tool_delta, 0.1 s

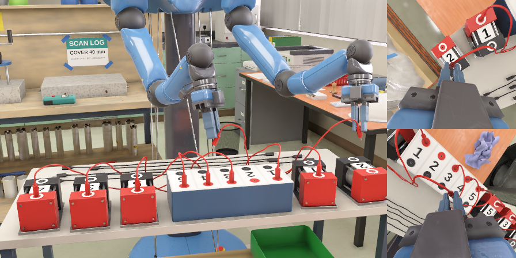R 52 360 1130, 16 93 -33, -52 -21 -83, 13. L 481 362 1186, -4 93 -36, -80 18 57, 13. Base. Camera 1399, 0 29 96, 100 1 0

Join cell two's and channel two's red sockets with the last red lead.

R546493523506509512487 L507481516497512489487 B500500500
